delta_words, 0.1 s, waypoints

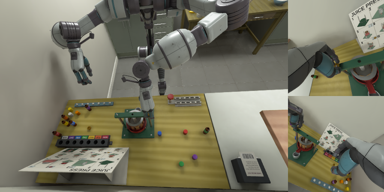R -394 531 515, 0 100 -3, -2 -3 -100, 41, tips 21 27 153, 34 89 154, 9 88 155. L -62 661 335, 1 100 0, -21 0 98, 15, tips 27 -39 153, 33 -75 154, 8 -75 154. Base. Camera 899, -10 82 56, 99 13 0

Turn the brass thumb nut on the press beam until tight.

R left 1 near 1 tipaway 1 close 1t500500500i500500500m500500500 L left 1 down 1 near 2 cw 33 tipleft 1 close 14t495475491i498511496m500510496 B500500500
